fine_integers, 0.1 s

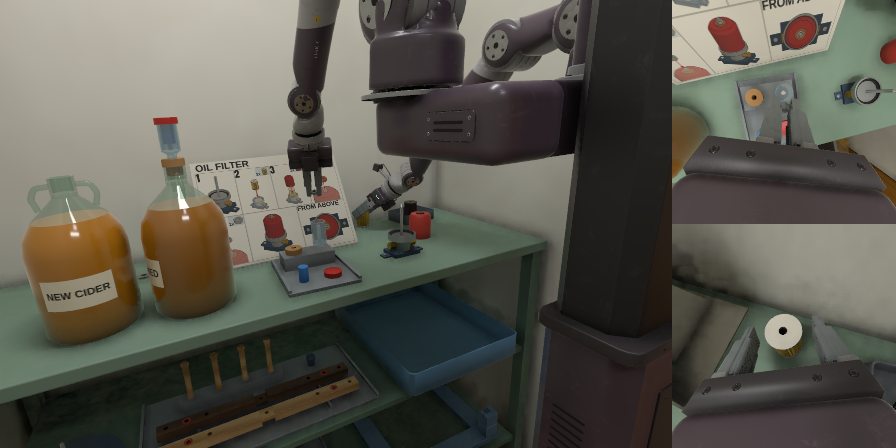R 701 -88 52, 70 38 -61, 47 -88 0, 72. L 448 184 202, 38 -17 -91, -41 -91 0, 12. Base. Camera -354 499 361, 87 -40 -28, -43 -90 -6
70087,-8827,5205,-25582,-6367,-12647,7155,44757,18361,20151,29205,-6236,6376,1246,0,0,0

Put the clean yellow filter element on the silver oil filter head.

70732,-8707,4253,-25595,-6327,-12749,7155,44698,18394,20160,29196,-6237,6374,865,-7,0,-2
